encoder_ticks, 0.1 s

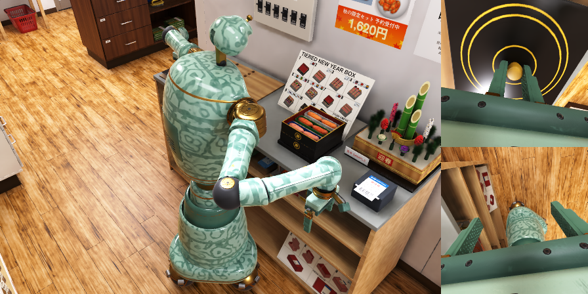R joints 105 135 -93 128 -130 114 -154, 165 -547 159, 1 0 -100, -94 -34 -1, 110. L joints 70 97 -102 47 144 -75 -108, 187 793 48, 0 0 -100, -95 -32 0, 23. Torso joints 292. Base. Camera -406 -1123 1112, 30 70 -65, 91 -42 -4
3246,3579,993,3500,569,3348,292,110,2842,3151,891,2587,3685,1190,820,23,292,0,0,2048

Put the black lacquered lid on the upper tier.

3246,3578,994,3500,570,3348,291,110,2879,3237,973,2755,3569,1142,961,12,291,0,0,2048
